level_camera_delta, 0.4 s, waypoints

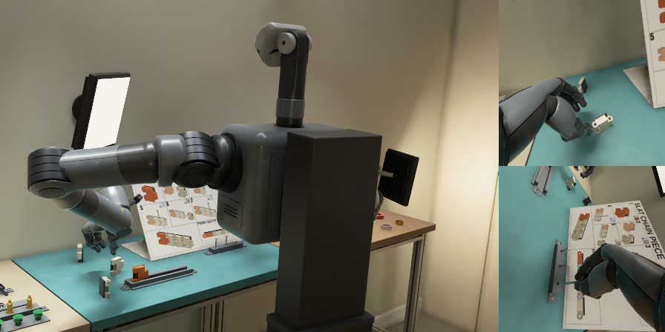R -8 570 1934, -5 93 37, -99 1 -17, 0, tips 17 39 123, 24 53 124, 6 55 125, -13 41 60. L -381 577 1616, 17 94 29, 84 2 -55, 34, tips 17 -21 123, 26 -72 124, 6 -72 124, -13 -40 66. Camera 1504, 1 19 98, 100 -6 0

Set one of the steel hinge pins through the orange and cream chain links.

R500501500500500500500t500504499i500500500m500495498r500500500 L500503500500499496501t500501500i500500500m500500500r500500499
